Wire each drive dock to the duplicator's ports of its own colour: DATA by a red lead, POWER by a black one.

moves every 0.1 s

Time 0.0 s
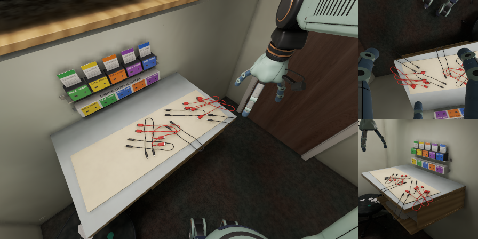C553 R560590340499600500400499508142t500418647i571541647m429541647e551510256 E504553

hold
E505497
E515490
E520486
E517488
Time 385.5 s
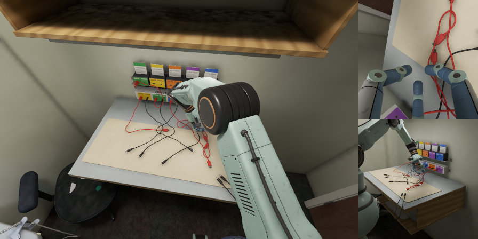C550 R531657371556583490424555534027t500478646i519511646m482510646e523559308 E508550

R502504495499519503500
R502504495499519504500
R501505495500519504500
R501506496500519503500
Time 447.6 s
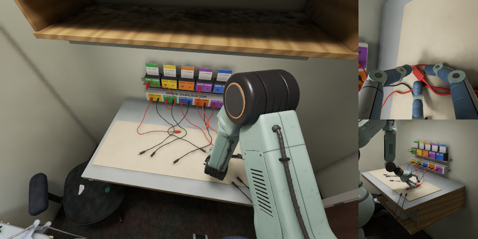C550 R554676348536564568458576450028t500478647i518511647m480510647e535549305 E508550

Rm502501500
hold
R501501500
Rm504502500
R500501500
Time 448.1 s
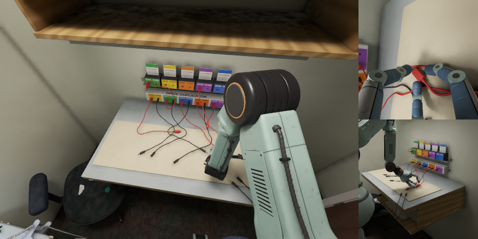C550 R555676348537564567458576451028t500478647i518511647m479510647e535549305 E508550

R498500500500499500500
R495499500m505503500
R494499499501499501500
R493500498502500502500
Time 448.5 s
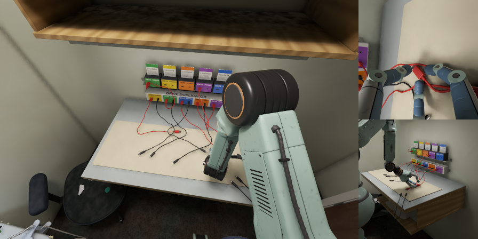C550 R553676347535564568458576451027t500478647i518511647m483512647e534549305 E508550

R494501498501500502500m499499500
R496502498501500502500m498498500
R498503499
R499503499
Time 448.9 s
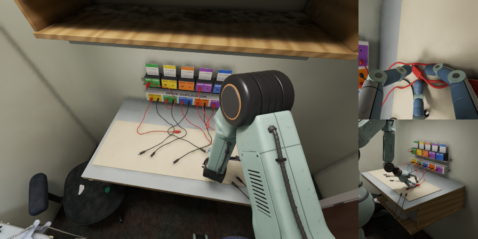C550 R551677347534564569456576452026t500478647i519510647m482511647e533550305 E508550

Rm499500500
hold
hold
R500499500500492500500i499502500
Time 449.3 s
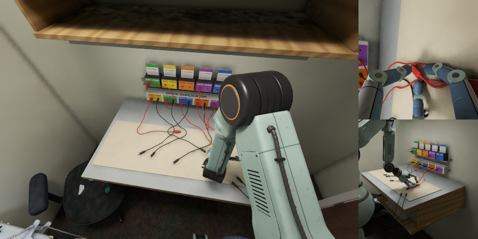C550 R551677347533564570456576452027t500478647i519509647m482511647e533550305 E508550

R500498500500486499500
R502499502500489500500i500502500
R502500505500495500500
R502500507500498500500
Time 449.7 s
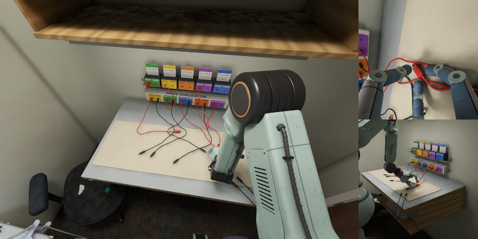C550 R551676348524564573464576446027t500478647i518512647m482511647e538550306 E508550

R502500507500499499500i501500500
R503501506500501499500i500499500
R502501505500502500500
R501500504
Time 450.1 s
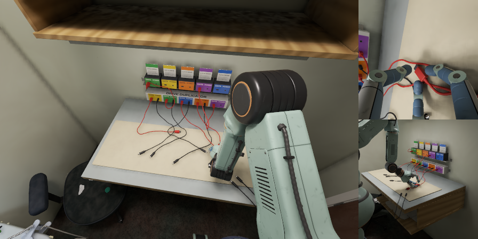C550 R552677350525564573464576446027t500478647i518512647m482511647e539550306 E508550

Ri501498500
hold
hold
hold
R499501500499500499500
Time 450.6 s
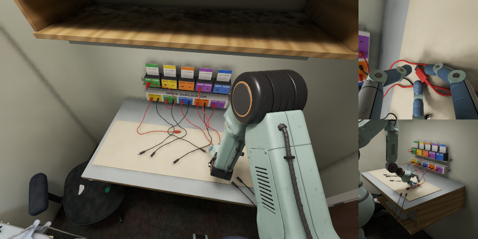C550 R552676351525564573464576446027t500478647i519510647m482511647e539550306 E508550

R499502500499500498500
hold
hold
Ri500501500
hold
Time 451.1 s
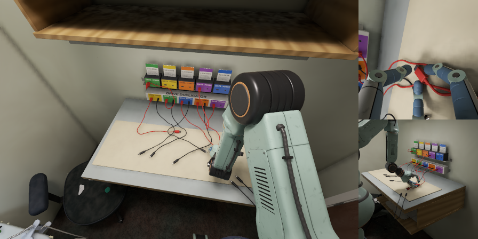C550 R552677350526564572465576446027t500478647i519510646m482511647e538550306 E508550

Rt500505500i495499500m505497500
hold
Rt500506500i495498500m505497500
Rt500505500i496498500m505497500
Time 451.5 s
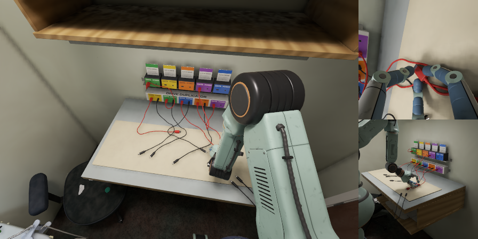C550 R552677350526564572465576446017t500484647i515508647m485508647e538550306 E508550

Rt500504498i495497498m506497497
Rt500510494i485492491m516491490
Rt500516490i476487484m524487483
Rt500514491i475488483m525488483
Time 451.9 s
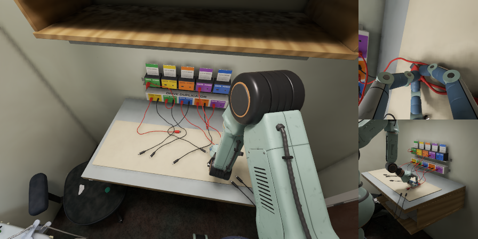C550 R552677350526564572465576446004t500496640i513502645m487501645e538550306 E508550

Rt500511493i472490481m528490480
Rt500508495
Rm529490480
Ri474492482m527492482
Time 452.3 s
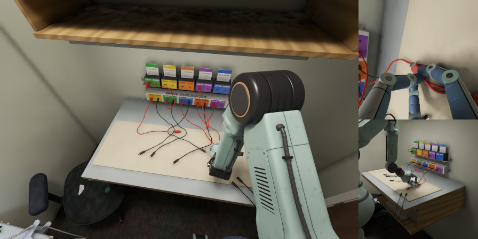C550 R552677350526564572465576446001t500502637i512501644m489494642e538550306 E508550

R499499500t500501500i476493485m524497486
R499498500t500498502i479493486m519502490
R498496499t500496505i482494489m515502493
R497494497t500482512i501505503m495513506
